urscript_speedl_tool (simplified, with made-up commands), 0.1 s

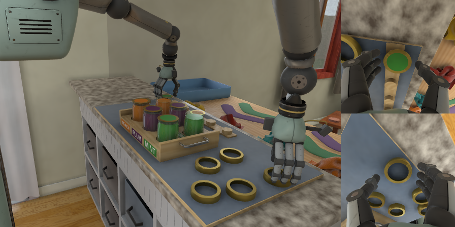R 300 347 595, 0 100 0, -15 0 -99, 85, tips 0 -52 145, 23 51 146, 0 51 147, -23 50 147. L -3 356 1290, -2 100 -2, 83 3 55, 78, tips 0 49 145, 23 -47 147, 0 -47 147, -23 -48 147. Camera 399, 1 34 94, 100 -4 0

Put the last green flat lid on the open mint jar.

right: speedl(in_tool([0.000, 0.000, 0.000, 0.00, 0.00, 0.00]), a=5)
right: rq_move(80)
right: set_thumb([0.000, 0.000, 0.000])
right: set_index([0.000, 0.000, 0.000])
right: set_middle([0.000, 0.000, 0.000])
right: set_ring([0.000, 0.000, 0.000])
left: speedl(in_tool([0.005, 0.002, 0.001, 0.00, 0.00, 0.00]), a=5)
left: rq_move(95)
left: set_thumb([0.000, 0.000, 0.000])
left: set_index([0.000, 0.000, 0.000])
left: set_middle([0.000, 0.000, 0.000])
left: set_ring([0.000, 0.000, 0.000])
